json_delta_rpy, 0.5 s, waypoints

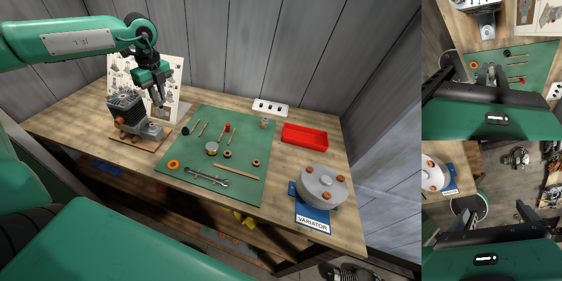R 397 -423 254, 0 0 -100, 0 -100 0, 110. L 530 383 216, 1 -1 -100, 95 -31 1, 20. Base. Head 22 46. Camera 128 30 547, 64 26 -73, 37 -93 0

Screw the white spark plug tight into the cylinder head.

{"right": {"position": {"x": -0.2, "y": 0.1, "z": 0.3}, "rotation": {"roll": 0.0, "pitch": -0.1, "yaw": 0.0}}, "left": {"position": {"x": -7.6, "y": 119.4, "z": 32.3}, "rotation": {"roll": 0.2, "pitch": 0.3, "yaw": 16.3}, "grip": 0.00}, "head": {"pan": -0.1, "tilt": 0.0}}
